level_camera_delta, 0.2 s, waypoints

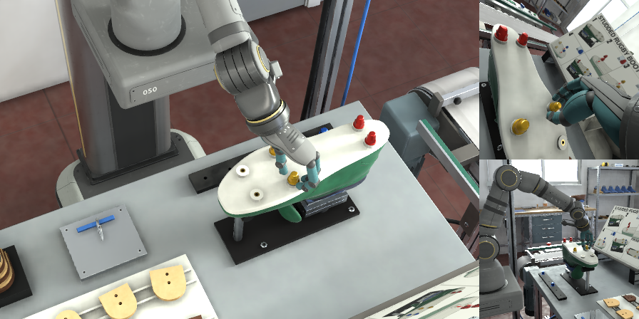R 135 1026 709, -2 100 1, 81 2 -58, 22, tips 13 22 104, 20 56 105, 5 57 105. Base. Camera 1223, 4 81 58, 100 -5 0

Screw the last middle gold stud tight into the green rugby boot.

R502499500500439498501t500500500i500500500m500500500
